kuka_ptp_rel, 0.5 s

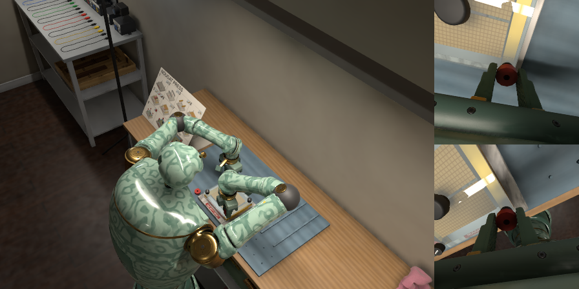R joints 124 13 -116 127 120 -71 142, 322 -37 954, 0 0 -100, -29 -96 0, 29. L joints 91 32 -84 109 123 -115 -64, 449 109 954, 0 0 -100, -1 100 0, 30. Torso joints 299. Base. Camera -317 -775 2354, 43 55 -71, 80 -59 2

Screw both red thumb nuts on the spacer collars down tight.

R: GRIP(18.0)
L: PTP_REL {A1 -0.20, A2 -0.05, A3 0.21, A4 0.18, A5 0.08, A6 -0.42, A7 -2.36}
L: GRIP(18.1)
